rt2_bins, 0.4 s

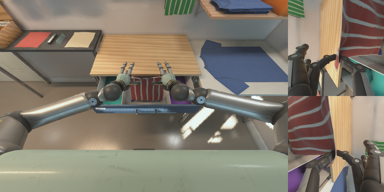R 584 -108 951, 84 20 -50, 51 1 86, 0, tips 0 -7 142, 23 78 145, 0 5 145, -23 78 145. L 583 87 949, 84 -21 -50, -51 0 -86, 0, tips 0 8 143, 23 -78 145, 0 -4 143, -23 -78 145. Base. Head 0 57. Camera 124 0 1451, 54 0 -84, 0 -100 0

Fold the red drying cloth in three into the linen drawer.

0 150 128 109 128 134 128 255 128 128 128 128 128 128 128 128 128 128 128 128 151 128 110 129 133 128 255 128 128 128 128 128 128 128 128 128 128 128 128 128 128 128 128 128
